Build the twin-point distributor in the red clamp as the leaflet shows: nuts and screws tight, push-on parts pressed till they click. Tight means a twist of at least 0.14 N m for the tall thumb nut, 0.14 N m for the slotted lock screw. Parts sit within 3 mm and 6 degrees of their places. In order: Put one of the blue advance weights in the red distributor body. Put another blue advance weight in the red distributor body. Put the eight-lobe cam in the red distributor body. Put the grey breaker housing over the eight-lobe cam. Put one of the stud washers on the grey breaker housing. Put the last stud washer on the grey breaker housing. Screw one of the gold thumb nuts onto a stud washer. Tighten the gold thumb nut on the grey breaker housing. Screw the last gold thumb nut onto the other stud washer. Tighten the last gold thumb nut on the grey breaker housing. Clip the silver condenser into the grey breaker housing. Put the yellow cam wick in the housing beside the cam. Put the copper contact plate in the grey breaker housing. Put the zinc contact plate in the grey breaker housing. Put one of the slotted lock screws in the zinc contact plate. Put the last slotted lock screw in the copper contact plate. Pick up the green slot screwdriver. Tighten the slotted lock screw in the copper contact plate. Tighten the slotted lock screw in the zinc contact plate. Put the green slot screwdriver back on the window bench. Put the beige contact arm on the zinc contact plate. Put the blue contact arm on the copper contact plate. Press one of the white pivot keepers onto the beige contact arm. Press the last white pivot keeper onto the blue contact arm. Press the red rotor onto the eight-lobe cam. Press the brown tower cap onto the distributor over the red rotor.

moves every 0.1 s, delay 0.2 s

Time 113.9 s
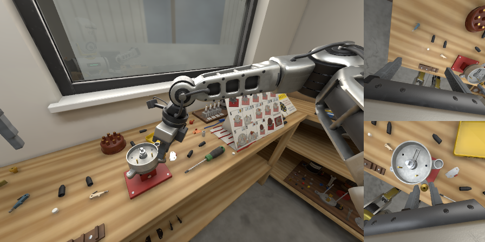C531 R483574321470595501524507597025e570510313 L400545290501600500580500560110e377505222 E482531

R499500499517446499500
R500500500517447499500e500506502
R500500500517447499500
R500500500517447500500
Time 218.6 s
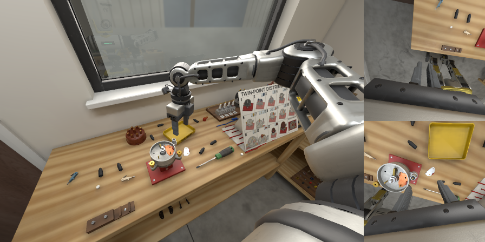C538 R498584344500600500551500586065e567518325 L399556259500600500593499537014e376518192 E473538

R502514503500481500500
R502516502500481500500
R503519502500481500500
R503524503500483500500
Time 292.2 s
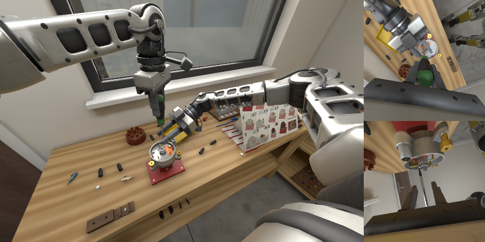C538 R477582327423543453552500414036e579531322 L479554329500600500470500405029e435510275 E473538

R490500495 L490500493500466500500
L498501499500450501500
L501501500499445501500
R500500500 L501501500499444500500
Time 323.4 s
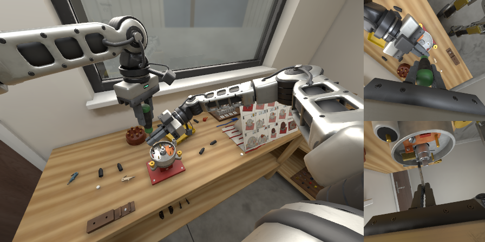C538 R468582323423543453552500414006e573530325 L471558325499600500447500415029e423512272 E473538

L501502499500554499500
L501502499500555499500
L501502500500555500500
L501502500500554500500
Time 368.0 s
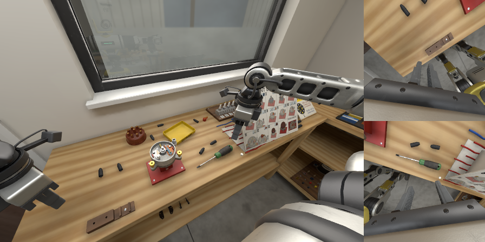C538 R551581335500600500553500585055e611531294 L420584276501600500592499461016e376520220 E473538

L464497472
L472497478
L482498486499500500500
L492499494
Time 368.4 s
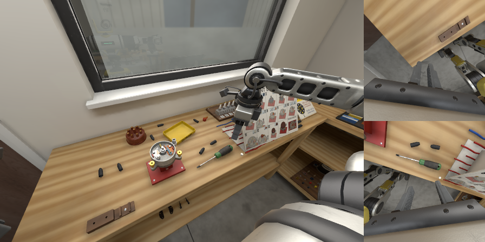C538 R551581335500600500553500585055e611531294 L404582263500600500592500461016e374524197 E473538

hold
hold
hold
hold
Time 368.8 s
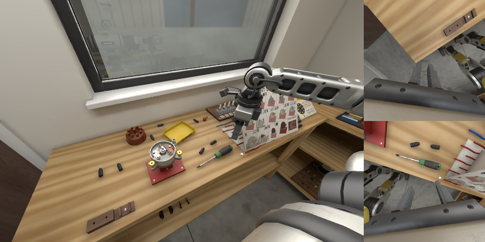C538 R551581335500600500553500585055e611531294 L399582259501600500592499461016e375526191 E473538

B500500505
B500500518
B500500537
R499500500 L499501499 B500500552
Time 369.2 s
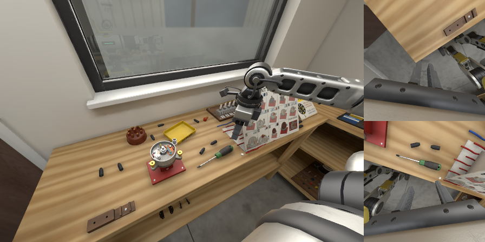C538 R551581335500600500553500585055e611531293 L399582259500600500592500461016e374526192 E473538

R498500500 B500500560
B500500559
B500500550
B500500534
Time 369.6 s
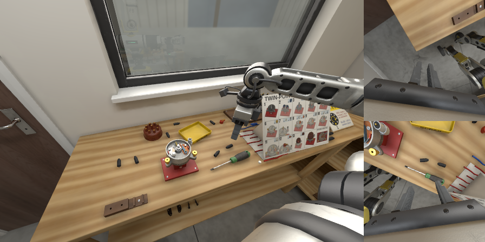C538 R551581335500600500553500585055e612531292 L399582259500600500592499462016e374526194 E473538

R501500500 B500500515
R502500500 L501499501
hold
L500500501
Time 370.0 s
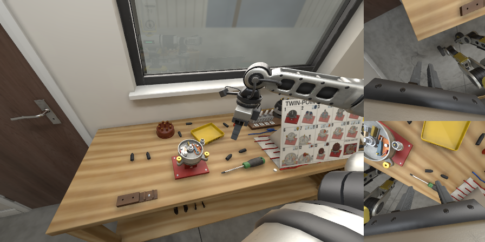C538 R551581335500600500553500585055e610531294 L399582259501600500592499461016e375526191 E473538

hold
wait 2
E497500
E481500
E456500
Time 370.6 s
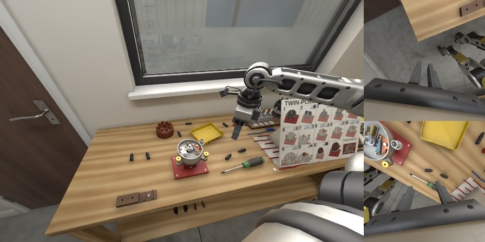C538 R551581335500600500553500585055e611531294 L399582259500600500592499461016e375526192 E473538

E434500
E430500
E448500
hold
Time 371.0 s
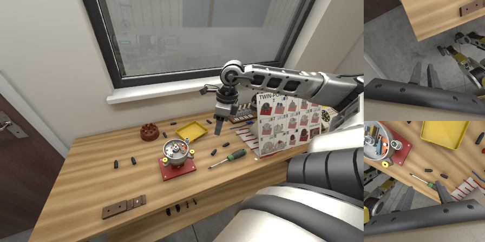C538 R531581342500600500536500593055e597531313 L395582241500600500598499479016e383526170 E463538

hold
hold
hold
hold
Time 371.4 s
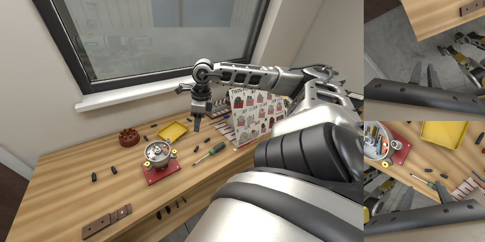C538 R515581346500600500523500597055e584531326 L394582227501600500600499492016e392526155 E455538

hold
R509506500500495500469
R519512501500489500500
R528518502500485500500
R532520502500482500500
R533522502500481500500
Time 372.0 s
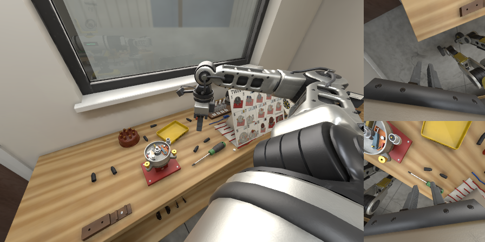C538 R519584346500600500516500599024e587533323 L394582226501600500600499493016e392526154 E455538

R533522502500481500500
R534522502500481500500
R534521502500481500500e514518473
R534522502500480500500
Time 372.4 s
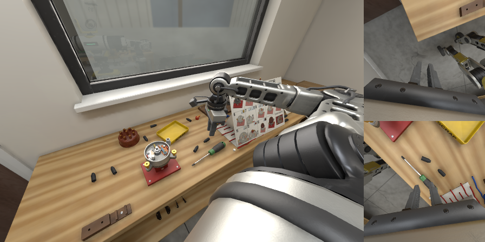C538 R532593347500600500489500599024e596541313 L394582226501600500600499493016e392526154 E455538

R533522503500480500500
R534522503500481499500
R533521502500481499500
R533521502500481500500e508504479
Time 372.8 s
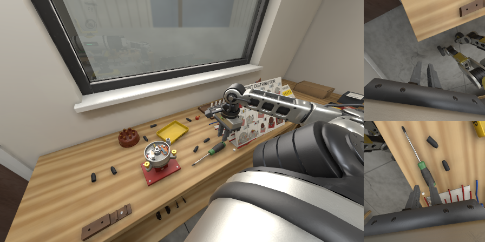C538 R547602348500600500461500592024e602547301 L394582226501600500600499493016e392526154 E455538

R532520502500481500500e506505481
R527518502500484500500
R520513501500488500500
R511507501500493500500
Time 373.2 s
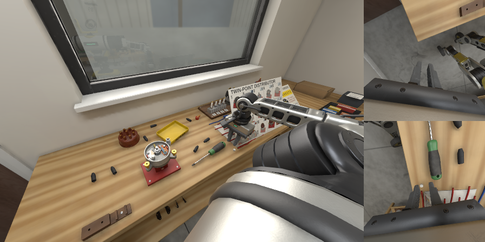C538 R561611349500600500438500578024e605549292 L394582226501600500600499493016e392526154 E455538

hold
hold
hold
hold
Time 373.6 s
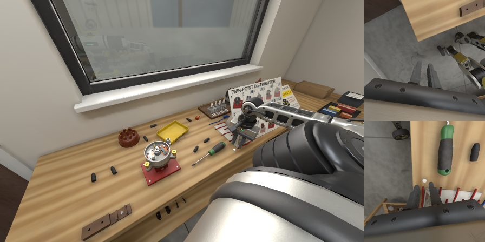C538 R566615349500600500429500570024e606549290 L394582226501600500600499493016e392526154 E455538

R499510499
R499521499e499503502
R499525500e498504504
R500521501501501500500e498503504
R500512500e499501502
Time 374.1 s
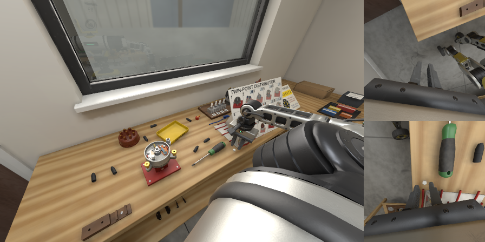C538 R566619349500600499429500570024e605549291 L394582226501600500600499493016e392526154 E455538

Re500501499
R500500500
R500499500500499500476
R500500500
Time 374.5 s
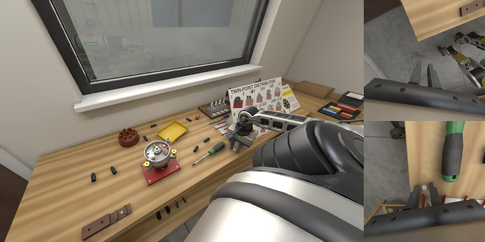C538 R566625349500600500430500571024e605550291 L394582226500600500600499493016e392526154 E455538

hold
hold
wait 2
R495486499500502500500
R487471497500505500500e501498499
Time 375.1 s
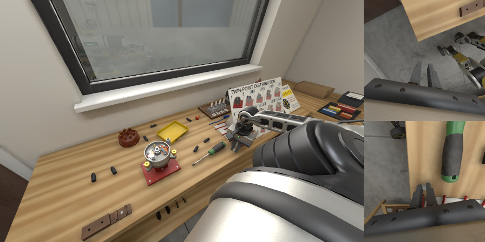C538 R566625349500600500429500571011e605550291 L394582226501600500600499493016e392526154 E455538

R474465492500509500500e499498504
R463467489500513500500e496498512
R458469488500515500500e493498519
R457469488499516500500e492497523
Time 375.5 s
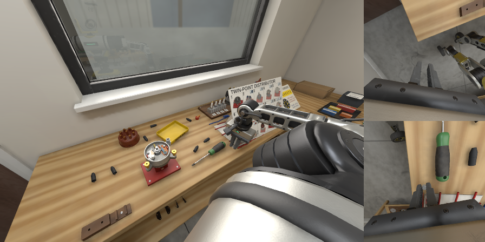C538 R560615347500600501434500575011e605549292 L394582226501600500600499493016e392526154 E455538

R457469487499516500500e489493528
R456470487500516500500e486489532
R455473487500516500500e482485536
R453477487500516501500
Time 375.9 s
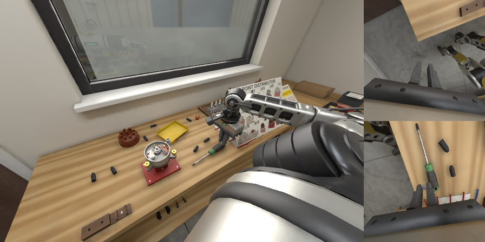C538 R542602342501600500453500588011e601547301 L394582226500600500600500493016e392526154 E455538

R451482486500517501500
R450486485500517500500
R448491484499516500500
R447496484499516501500
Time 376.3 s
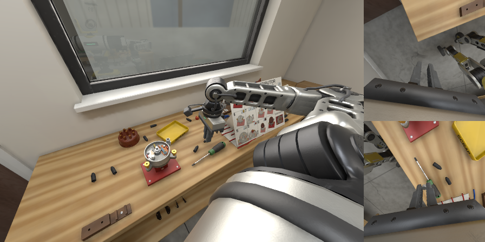C538 R522592336501600501475499597011e592538318 L394582226500600500600500493016e392526154 E455538

R448500485500517501500
R450502486500518501500
R457503488500516501500
R466504491500513501500
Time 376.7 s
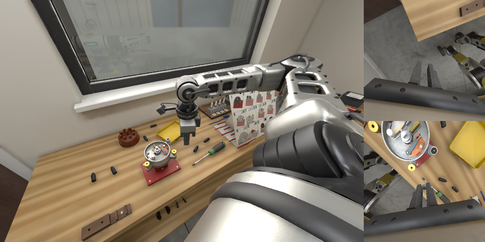C538 R501589330501600500498500600011e571524334 L394582226500600500600500493016e392526154 E455538

R474506493500508501500
R479508494
R488506497
hold
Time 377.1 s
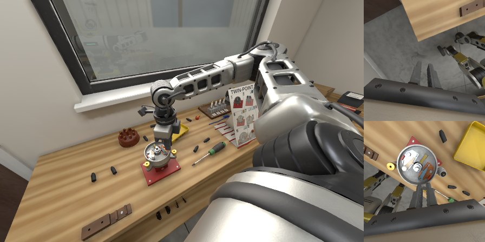C538 R485591325501600500517500599011e553519340 L394582226500600500600500493016e392526154 E455538

hold
hold
hold
hold
